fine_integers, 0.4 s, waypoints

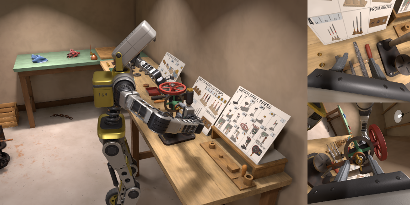R 367 -143 277, -21 98 0, 13 3 99, 54. L 391 211 174, 51 -17 -84, -31 -95 0, 62. Base. Camera 14 -1520 1005, 13 89 -44, 99 -14 1
36725,-14274,27706,891,-20624,-20360,5371,39111,21148,17380,28932,-4607,8516,6239,0,0,0

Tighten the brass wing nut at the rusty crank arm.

36729,-14262,27844,5477,-21896,-22474,5371,39098,21132,17380,28930,-4607,8522,6239,-7,-1,1
